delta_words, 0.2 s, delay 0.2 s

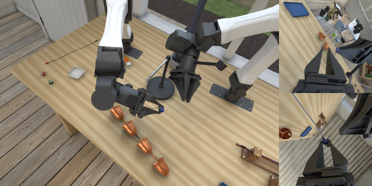R 91 498 289, 93 28 -25, 37 -60 71, 21. L 179 472 315, -26 53 -81, -90 -44 0, 16. Camera 672, 4 82 57, 100 -5 0

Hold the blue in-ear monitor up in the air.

R right 68 up 16 near 36 tipright 1 close 5 L left 4 near 3 tipnear 3 cw 6 tipright 3
